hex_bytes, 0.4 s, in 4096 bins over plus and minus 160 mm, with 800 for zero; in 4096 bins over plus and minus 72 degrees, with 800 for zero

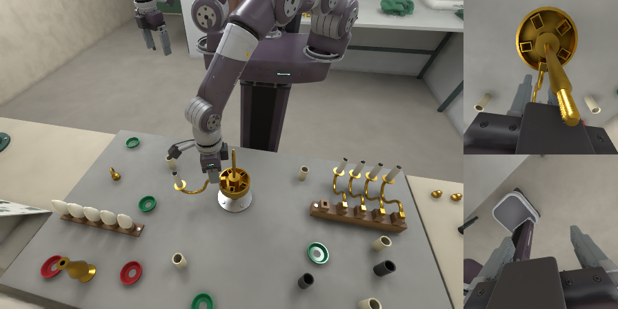R -287 345 834, 1 100 0, -77 1 63, 94. L -65 519 367, 2 100 0, 9 -1 -100, 30. Base. Camera 670, -2 76 65, 100 3 0

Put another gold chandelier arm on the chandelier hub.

8008008008008008000009177BA3178037F987FAF2800800800
